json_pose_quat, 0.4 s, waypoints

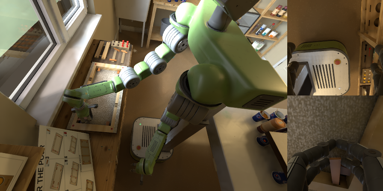R 539 90 815, -10 -3 -99, -31 95 1, 0, tips 18 -4 146, 18 8 146, -18 17 147, -18 -17 146. L 148 349 572, 0 0 -100, 99 -11 0, 126, tips 18 74 147, 18 -74 147, -18 -74 147, -18 74 147. Base. Camera 276 436 1636, -9 -57 -82, -99 -5 14
{"right": {"position": [0.539, 0.090, 0.815], "rotation": [0.050, 0.159, -0.986, 0.005], "gripper": 0.000, "thumb": [0.018, -0.004, 0.146], "index": [0.018, 0.008, 0.146], "middle": [-0.018, 0.017, 0.147], "ring": [-0.018, -0.017, 0.146]}, "left": {"position": [0.148, 0.349, 0.572], "rotation": [0.001, -0.746, -0.666, 0.000], "gripper": 0.126, "thumb": [0.018, 0.074, 0.147], "index": [0.018, -0.074, 0.147], "middle": [-0.018, -0.074, 0.147], "ring": [-0.018, 0.074, 0.147]}, "base": [0.000, 0.000, 0.000]}

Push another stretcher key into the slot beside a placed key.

{"right": {"position": [0.543, 0.091, 0.814], "rotation": [0.050, 0.159, -0.986, 0.006], "gripper": 0.003, "thumb": [0.018, -0.012, 0.146], "index": [0.018, 0.013, 0.145], "middle": [-0.018, 0.016, 0.145], "ring": [-0.018, -0.016, 0.146]}}
